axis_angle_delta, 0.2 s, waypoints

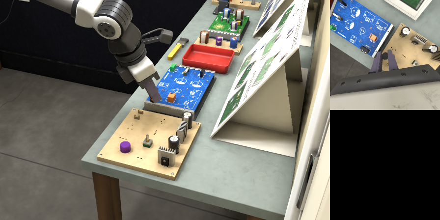R 724 41 78, 38 -10 -92, -27 -96 0, 16. Base. Camera 217 -598 612, 53 62 -58, 77 -64 1

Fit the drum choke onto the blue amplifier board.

position: 4.5 1.6 0.0; rotation: -0.02 -0.02 -1.00 18.5; gripper: 0.0
base: 0.0 0.0 0.0
